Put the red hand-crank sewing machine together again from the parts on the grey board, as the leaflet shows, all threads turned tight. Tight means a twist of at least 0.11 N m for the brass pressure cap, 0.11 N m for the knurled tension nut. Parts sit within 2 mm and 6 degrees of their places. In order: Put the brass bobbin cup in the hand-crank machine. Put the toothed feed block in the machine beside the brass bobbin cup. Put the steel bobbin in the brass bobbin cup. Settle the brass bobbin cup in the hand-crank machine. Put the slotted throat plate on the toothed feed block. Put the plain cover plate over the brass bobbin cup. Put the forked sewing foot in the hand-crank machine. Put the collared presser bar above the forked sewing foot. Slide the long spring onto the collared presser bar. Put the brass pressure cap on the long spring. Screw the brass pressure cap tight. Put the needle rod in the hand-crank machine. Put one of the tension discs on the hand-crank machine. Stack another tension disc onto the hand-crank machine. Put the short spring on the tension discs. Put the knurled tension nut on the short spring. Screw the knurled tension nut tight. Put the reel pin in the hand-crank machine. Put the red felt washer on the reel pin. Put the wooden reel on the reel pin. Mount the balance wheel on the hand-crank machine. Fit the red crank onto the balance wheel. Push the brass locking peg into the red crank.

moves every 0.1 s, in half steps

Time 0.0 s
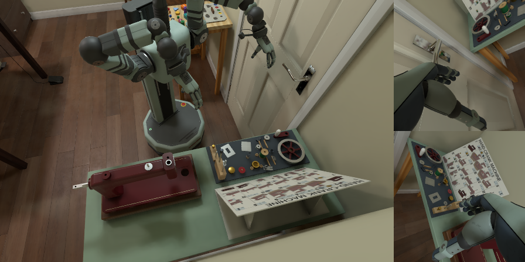C557 R498648389500600500572500431080t513490603i518589604m503590605r489590602e415606403 L580659459501600500428501570081t513510603i518411604m503411605r489410602e499595496

R499498503 L499498503
R499496503 L499496503
R499488503e502490499 L499490503e502490499
R498478501e502480499 L499480503e503478498
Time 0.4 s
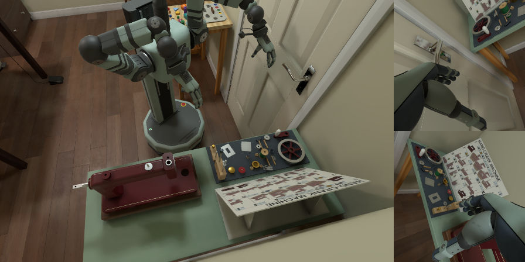C557 R498646389500600500572501431080t513490603i518589604m503590605r489590602e415605403 L580657459501600500428500570081t513510603i518411604m503411605r489410602e499594496

R498470501e502470499 L499470503e503470498
R499462503e502464499 L498462501e502464499
R499452503e502458503 L498452501e501460502
R499450503e502458503 L499450503e501460502
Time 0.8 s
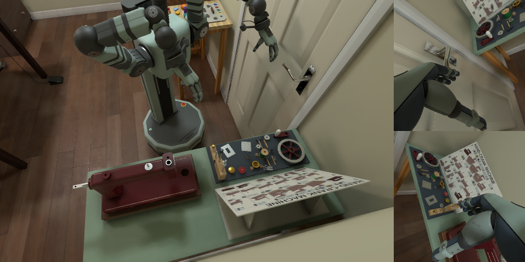C557 R498637389500600500572500431080t513490603i518589604m503590605r489590602e415597403 L580648459501600500428501570081t513510603i518411604m503411605r489410602e499587496

R499454503e503458501 L499452503e503460501
R499458503e502460499 L499458503e502460499
R499460503e502460499 L499460503e502460499
R499458503e502460499 L499460503e502460499
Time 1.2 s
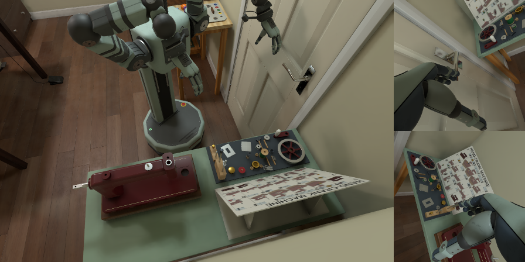C557 R498628389500600500572501431080t513490603i518589604m503590605r489590602e415588404 L580639459501600500428500570081t513510603i518411604m503411605r489410602e499578497

R499460503e502460499 L498460501e502460499
R499460503e502460499 L498460501e502460499
R498456501e500458500 L499456503e502460499
R498458501e502460499 L499458503e503460498
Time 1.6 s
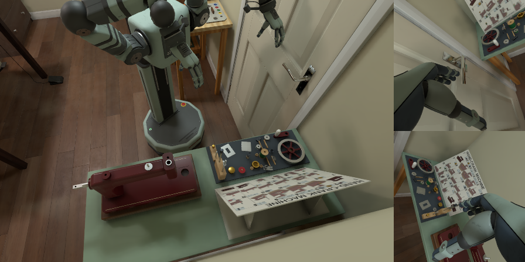C557 R498619389500600500572500431080t513490603i518589604m503590605r489590602e415579404 L580630459501600500428501570081t513510603i518411604m503411605r489410602e499569497

R499460503e502460499 L499460503e502460499
R499462503e502460499 L499462503e503460498
R499458503e502460499 L499460503e502460499
R499458503e502460499 L499458503e502460499
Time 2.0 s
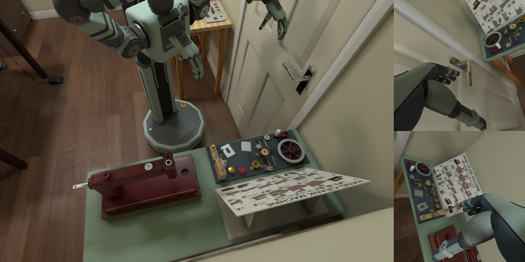C557 R498610389500600500572500431080t513490603i518589604m503590605r489590602e415570404 L580621459501600500428500570081t513510603i518411604m503411605r489410602e499560497

R498458504e502460499 L499458503e502460499
R498458504e502460499 L499458503e502460499
R499460503e502460499 L498462501e502460499
R499460503e502460499 L498460501e502460499
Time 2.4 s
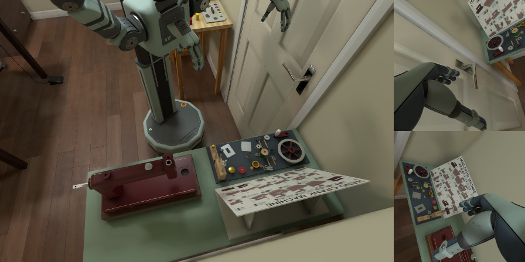C557 R498601389500600500572501431080t513490603i518589604m503590605r489590602e415561404 L580612459501600500428501570081t513510603i518411604m503411605r489410602e499551497

R499460503e502460499 L499458503e502460499
R499458503e502460499 L499458503e502460499
R499462503e501462497 L498462504e503460498
R499470503e501464494 L498472504e504462495
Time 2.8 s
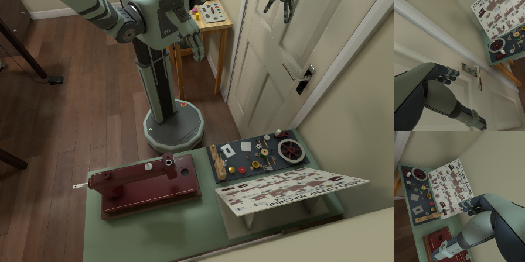C557 R498593389500600500572500431080t513490603i518589604m503590605r489590602e415552404 L580603459501600500428501570081t513510603i518411604m503411605r489410602e499542497

R498480501e501474494 L499482503e504474495
R498492501 L501492502e505490497
hold
hold
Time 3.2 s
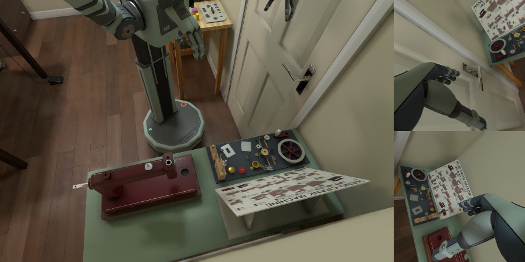C557 R498591389500600500572501431080t513490603i518589604m503590605r489590602e415549403 L580602459501600500428500570081t513510603i518411604m503411605r489410602e499538496

L498496504
hold
hold
B504498495
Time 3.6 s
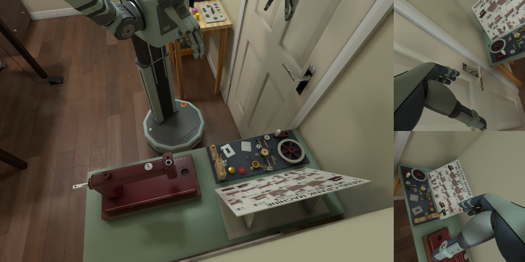C557 R497591389500600500572500431080t513490603i518589604m503590605r489590602e415549403 L580602459501600500429501570081t513510603i518411604m503411605r489410602e499538496

B512495483
L501500497 B522490469
B531485457
B539481447
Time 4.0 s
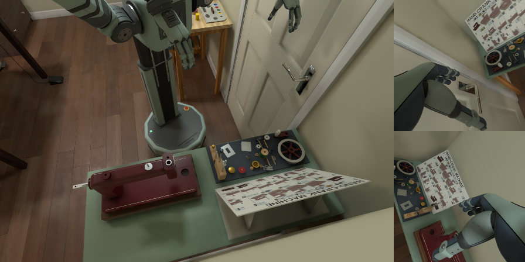C557 R490591374500600500564500423080t513490603i518589604m503590605r489590602e410549397 L579602435501600499436501577081t513510603i518411604m503411605r489410602e502538483

B544479438
B547477432
B550475429
B550475430
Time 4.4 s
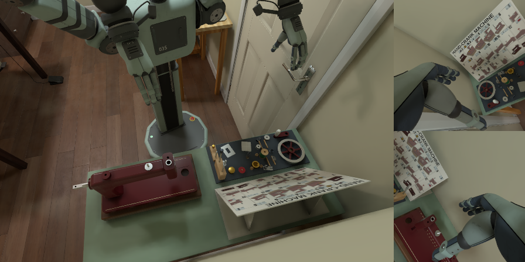C557 R470591345500600500547501412080t513490603i518589604m503590605r489590602e397549386 L570602386501600500454500589081t513510603i518411604m503411605r489410602e505538451

B548476432
B543478438
B538481446
B531485457
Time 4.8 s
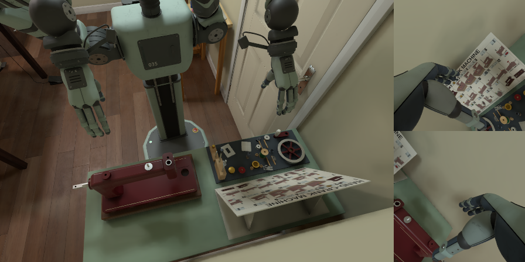C557 R447592324500600501530501405080t513490603i518589604m503590605r489590602e383549377 L553602346501600500471500596081t513510603i518411604m503411605r489410602e501538421

R502494511 B521490470
B512495483
hold
hold
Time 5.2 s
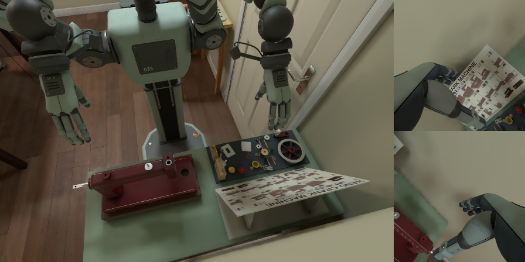C557 R442591321500600500526500403080t513490603i518589604m503590605r489590602e378549376 L548602338501600500475501597081t513510603i518411604m503411605r489410602e498538412

hold
hold
hold
hold
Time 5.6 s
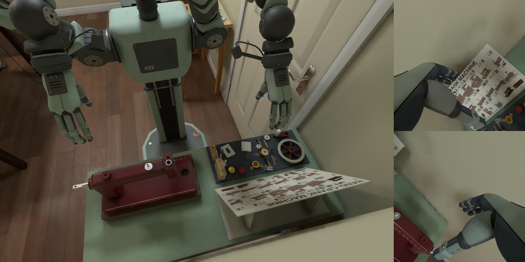C557 R442591320500600501526501403080t513490603i518589604m503590605r489590602e378549375 L549602338501600500475500597081t513510603i518411604m503411605r489410602e499538411

hold
hold
hold
hold
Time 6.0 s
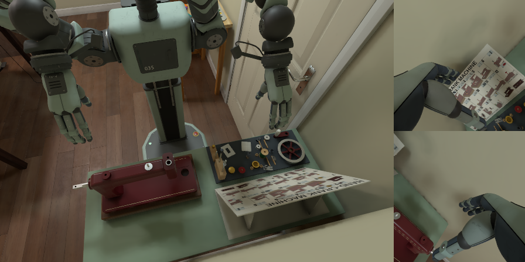C557 R442591321500600500526500403080t513490603i518589604m503590605r489590602e378549375 L549602338501600500475501597081t513510603i518411604m503411605r489410602e499538411

hold
Li501500500r500506501
Lm501500500r500528499
Li502500500r501552479
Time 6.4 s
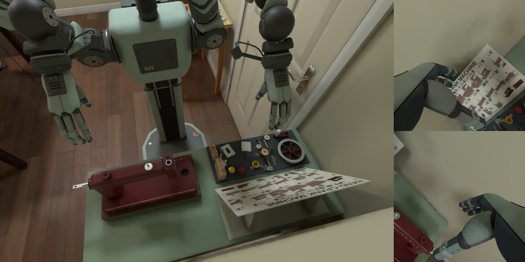C557 R442591320500600501526501403080t513490603i518589604m503590605r489590602e378549375 L549602338501600500475500597081t513510603i519411604m504411605r490427603e499538411

Lm502500500r502549457
Lr501529459
Lr500506474
Lr501501492
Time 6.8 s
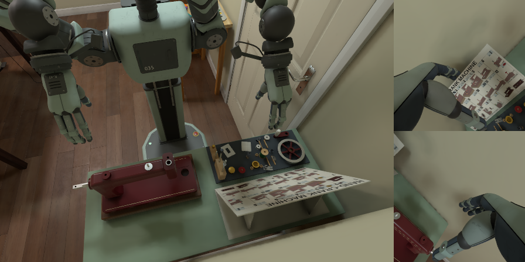C557 R442591321500600500526500403080t513490603i518589604m503590605r489590602e378549375 L549602338501600500475501597081t513511603i520411604m505411605r491466559e499538411

Lr500500495
L502508503t500497501i500506501m500503500
L508528504498500501500t500494501i500509501m500507500
L512550507t500491501i500511501m500510500r500499499
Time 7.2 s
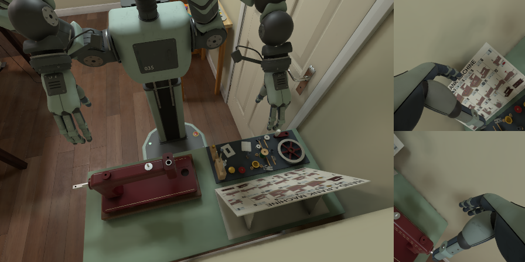C557 R442591321500600500526500403080t513490603i518589604m503590605r489590602e378549375 L550606338500600499475501597077t513507604i520418605m505415605r491467556e499538410

L516566506497500502500t500489501i500511500m500511500
L519580507495500503500t500489500i500511500m500511500
L521588510495500503500t500489500i500504500m500511500
L522594512495500503500t500496500i500504500m500505500
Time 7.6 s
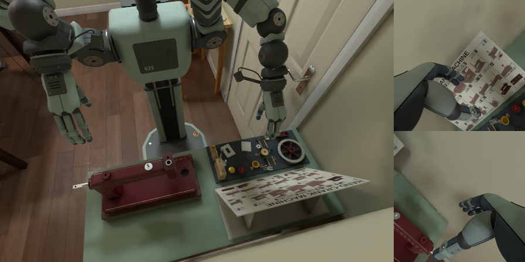C557 R442591320500600501526501403080t513490603i518589604m503590605r489590602e378549375 L554625339498600496475503597053t513494605i520429606m505428605r491466555e506540403

L523596509493500504500t500496500m500504500
L523598509492500506500i500501500m500501500
L521598510492500506500t500488499i500505500m500506499r500500498
L521596510493500504500t500499500i500501500m500501500r501500500e580550444
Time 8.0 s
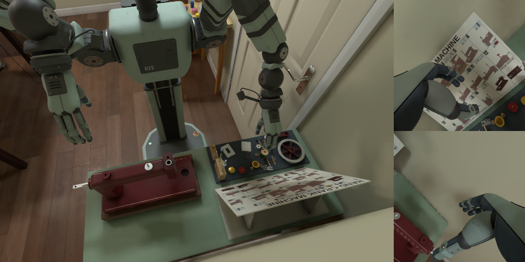C557 R442591321500600500526501403080t513490603i518589604m503590605r489590602e378549375 L558647340494599491475507597043t513488604i520432606m505432605r491466555e522546392

L523596509493500504500t500496500i500503500m500503500e583560447
L519578507493500504500t500504500i500498500m500498501r500500501e571554462
L509538506
L501506504m500498500
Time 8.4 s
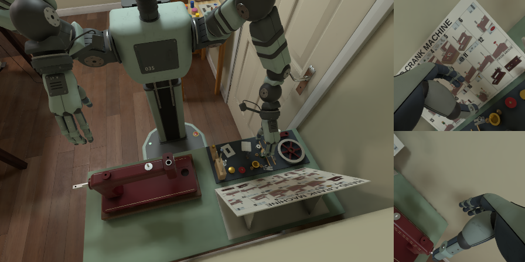C557 R443591320500600501526501403080t513490603i518589604m503590605r489590602e378549375 L562660341491599488475510596046t513490604i520431606m505431606r492466555e536556385

hold
hold
hold
hold
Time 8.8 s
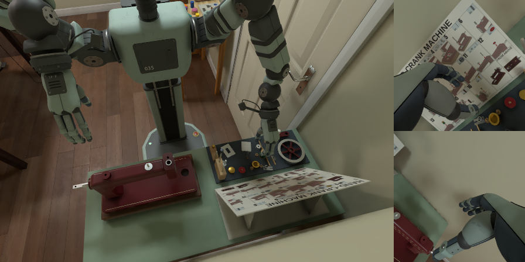C557 R442591321500600500526500403080t513490603i518589604m503590605r489590602e378549375 L561660341491599487475510596047t513490604i520431606m505431605r492466555e536556385

L499502503
L495510503501502502500e511506498
L489522505502504503500e523510499
L483534507503504505500e533516499
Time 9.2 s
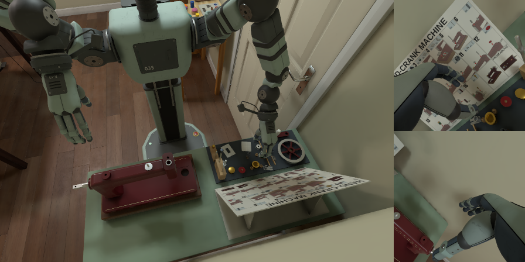C557 R442591321500600500526501403080t513490603i518589604m503590605r489590602e378549375 L560664341490599489477508597047t513490604i520431606m505431605r492466555e538557385

L478544510506506506500e542520501
L471550510506508508500e551526504
L463552510505508511500e560534508
L458552509505508511500e567538513
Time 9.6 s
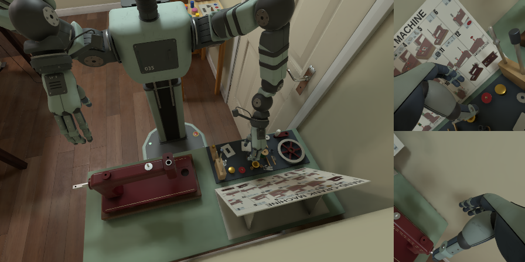C557 R442591321500600501526501403080t513490603i518589604m503590605r489590602e378549375 L552675343482598494482502598047t513490604i520431606m505431605r492466555e549563386

L456550506504510509500e571546520
L456542503501510509500e573552526
L457536500498508511500e574558532
L463526496497506509500e573562541
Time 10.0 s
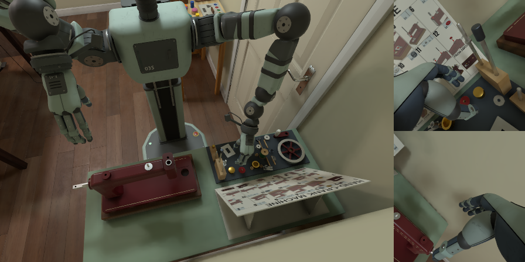C557 R442591321500600500526500403080t513490603i518589604m503590605r489590602e378549375 L543685343474597496488501599047t513490604i520431606m505431605r492466555e566574392

L474516491494504506500e569564550
L488506486492502503500e561564556
L503500486491500501500e555564562
L517492489490498499500e547560567
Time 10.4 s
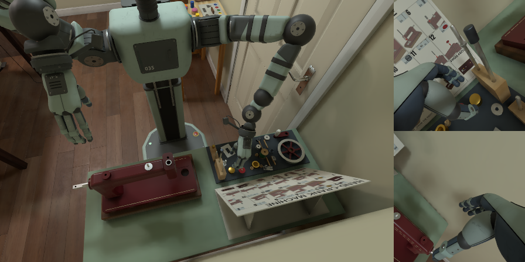C557 R442591321500600500526501403080t513490603i518589604m503590605r489590602e378549375 L542686340472596491489506599047t513490604i520431606m505431605r492466555e580588404

L532488491491494497500e540556572
L545486496494492494500e532552573
L556484501494490494500e524542573
L559484506494490492500e516538564
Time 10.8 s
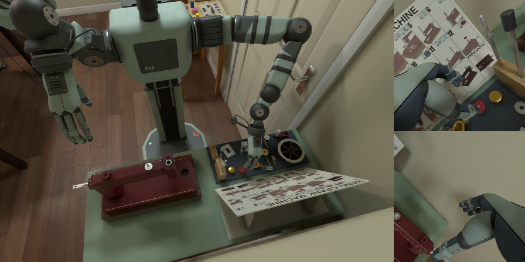C557 R442591321500600500526501403080t513490603i518589604m503590605r489590602e378549375 L553684339477596484483512598047t513490604i520431606m505431605r492466555e587599421

L560486511496490491500e511532560
L559486516499490491500e508530555
L553488518499490491500e504520545
L544490516500492493500e501514538
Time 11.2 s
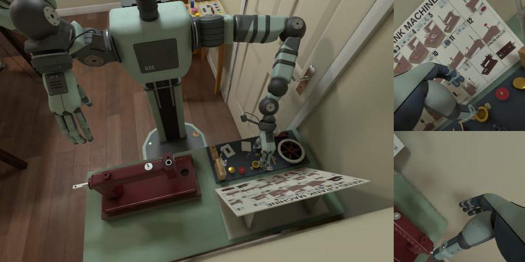C557 R442591321500600500526501403080t513490603i518589604m503590605r489590602e378549375 L566681342485597482477514596047t513490604i520431606m505431605r492466555e589605434

L532492512501496494500
L518496509499496496500
L506496506499498498500
hold
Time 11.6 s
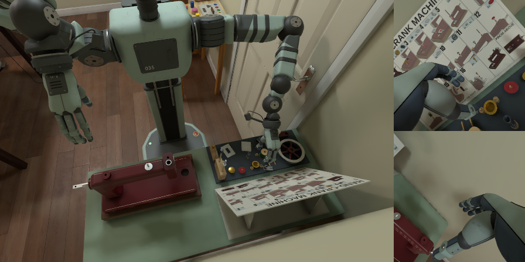C557 R442591321500600500526501403080t513490603i518589604m503590605r489590602e378549375 L570681344487597482475515596047t513490604i520431606m505431605r492466555e589607438

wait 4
L497496502
hold
L497498502
hold
hold
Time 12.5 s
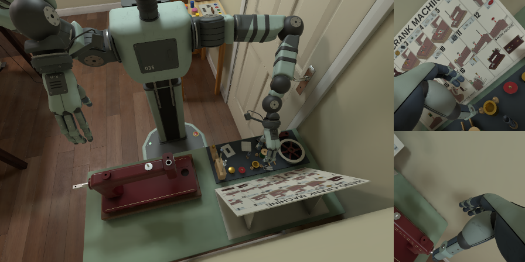C557 R442591321500600500526501403080t513490603i518589604m503590605r489590602e378549375 L569680344487597482475515596047t513490604i520431606m505431605r492466555e589607438

L498514501
L499532498
L498540497
L496542498
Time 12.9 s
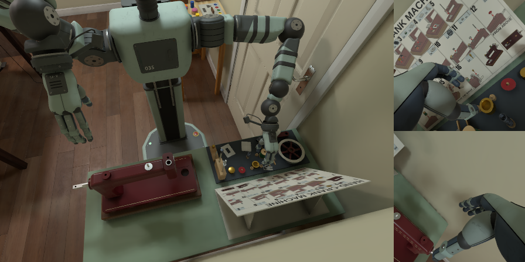C557 R442591321500600500526500403080t513490603i518589604m503590605r489590602e378549375 L569686343487597482475515596047t513490604i520431606m505431605r492466555e589607435

L493536497
L493528500
L496514501
hold
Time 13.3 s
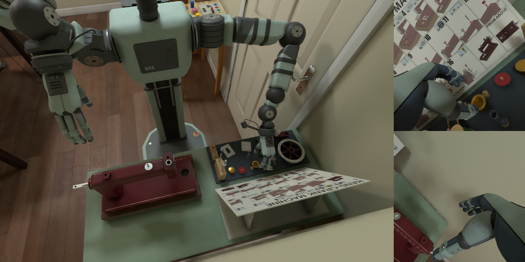C557 R442591321500600500526501403080t513490603i518589604m503590605r489590602e378549375 L569693343487597482475515596047t513490604i520431606m505431605r492466555e589608430

hold
hold
L498514504
L496528505501498497500
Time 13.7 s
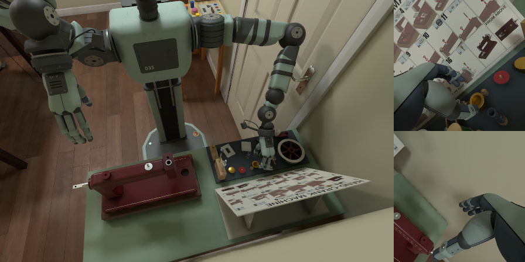C557 R442591321500600500526500403080t513490603i518589604m503590605r489590602e378549375 L569695343487597482475515596047t513490604i520431606m505431605r492466555e589608429

L495534503
L497534502500498500500
L497528502500498500500
L498520504
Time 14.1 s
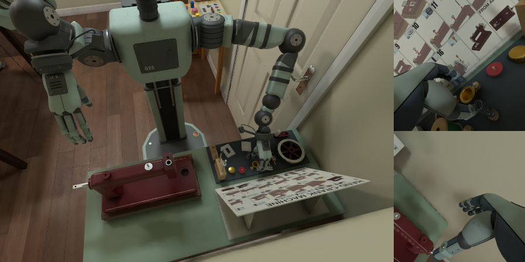C557 R442591321500600500526501403080t513490603i518589604m503590605r489590602e378549375 L568702343488598482474515595047t513490604i520431606m505431605r492466555e588610424

hold
L498500501
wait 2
Lt500498500i500501500m500502500
Lt500494500i500504500m500505500
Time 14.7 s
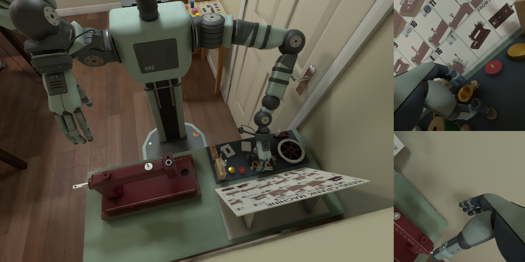C557 R442591321500600500526501403080t513490603i518589604m503590605r489590602e378549375 L568703343488598482474515595046t513490604i520431606m505431605r492466555e588611423

hold
Lt500495500i500505500m500505500
Lt500496500i500505500m500505500
Lt500496500i500505500m500505500
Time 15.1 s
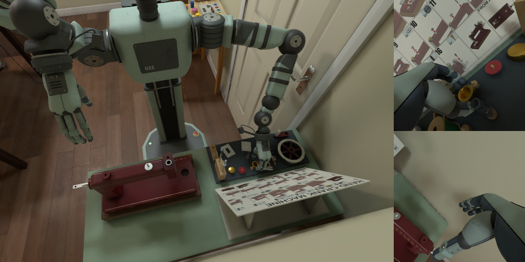C557 R442591321500600500526501403080t513490603i518589604m503590605r489590602e378549375 L568703343488598482474515595034t513484604i520437606m505438605r492466555e588611423

Lt500496500i500506500m500505500
Lt500496500i500506500m500505500
Lt500496500i500506500m500500499
Lt500501500i500504500m500499500
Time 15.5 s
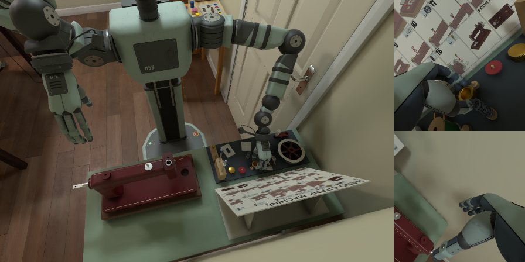C557 R442591321500600500526501403080t513490603i518589604m503590605r489590602e378549375 L568703343488598482474515595027t513481605i520442606m505440605r492466555e588611423

Lt500496499i500502499m500503499
Lt500492498i499504499m500505499r500500497
Lt500494499i500502499m500504499
hold
Lt501494499i500502499m500504499r500500498
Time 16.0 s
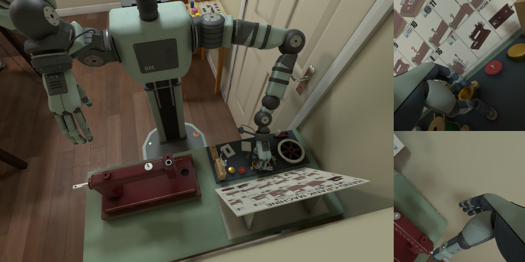C557 R442591321500600500526501403080t513490603i518589604m503590605r489590602e378549375 L568703343488598482474515595025t513480604i520443605m505441605r492466553e588611424

Lt501493498i499503499r500500498
Lt501492498m500505499r500500498
L498498501r500500498
L498488501t500491499i500503500m500506499r500500498
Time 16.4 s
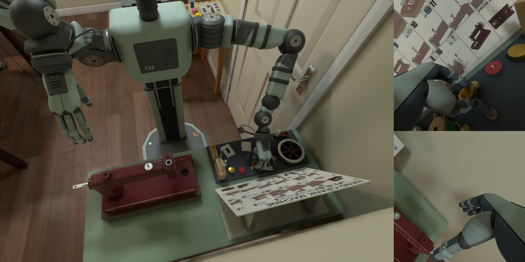C557 R442591321500600500526500403080t513490603i518589604m503590605r489590602e378549375 L568703343488598482474515595023t513479604i519445605m505441605r492466550e588611424

L498474501t500491498m500507498r500499498
L496458501i500504499r500499498
L492444498t500492498i500503499m499509497
L482432495i500503499m499510496r500499498
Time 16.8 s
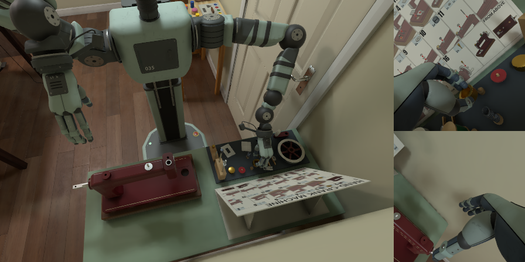C557 R442591321500600500526501403080t513490603i518589604m503590605r489590602e378549375 L568695343488598482474515595019t514477604i519449604m505441606r492465548e589608428

L473420492
L462414487
L453412483e499478491
L445416482
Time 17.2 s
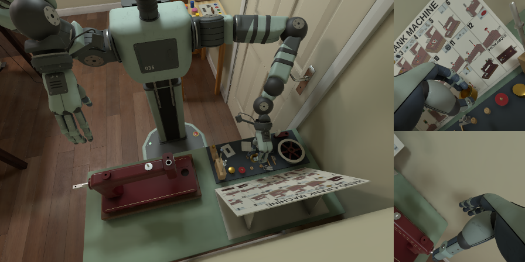C557 R442591321500600500526501403080t513490603i518589604m503590605r489590602e378549375 L560676340488598482474515595019t514477604i519450604m505441606r492464547e589603430

L442420481
L433422479
L429430480
L423440479
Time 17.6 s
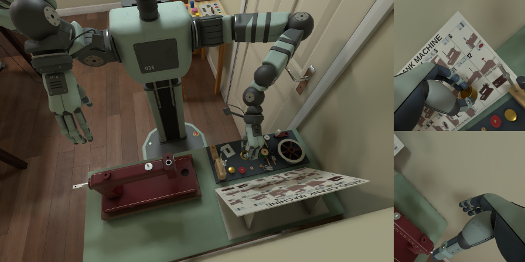C557 R442591321500600500526501403080t513490603i518589604m503590605r489590602e378549375 L546660335488598482473515595019t514477604i519450604m505441606r492464547e586593419

L419448479t499491498
L421466486
L426484489
L428506493501502502500
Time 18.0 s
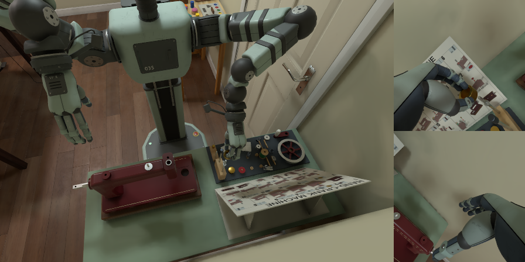C557 R442591321500600500526501403080t513490603i518589604m503590605r489590602e378549375 L529652331488598482473515595019t513477604i519450604m505441606r492464547e576580402

L431528498e452496428
L433550501e448514422
L433564504e437524417
L436574504e434536419
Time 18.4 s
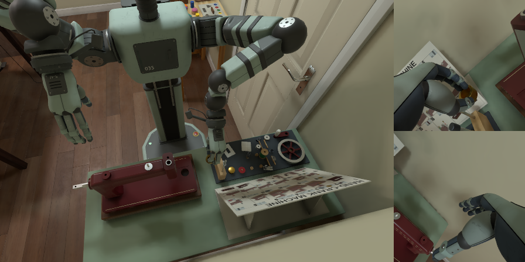C557 R442591321500600500526501403080t513490603i518589604m503590605r489590602e378549375 L514662331488598483474514596019t513477604i519450604m505441606r492464547e564581385

L436578504e433548425
L437576503e431556433
L441574501
L448564501
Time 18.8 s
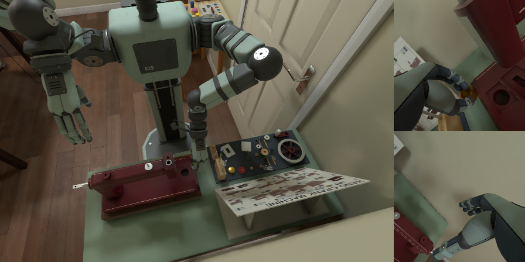C557 R442591320500600500526501403080t513490603i518589604m503590605r489590602e378549375 L500680330488598482474514596019t513477604i519450604m505441606r492464547e548593369

L455552501
L465540502t498492498m500510496
L474526501
L487512502
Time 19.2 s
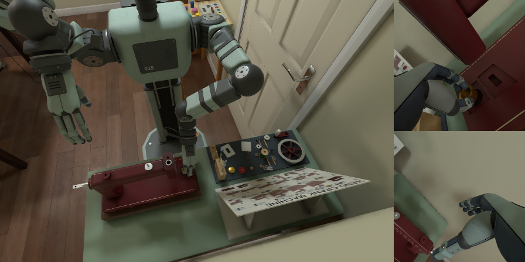C557 R442591320500600500526501403080t513490603i518589604m503590605r489590602e378549375 L492689330488598482474514596019t512477604i519450604m505441606r492464547e538601364

L497502502501500502500
hold
L502498503
hold
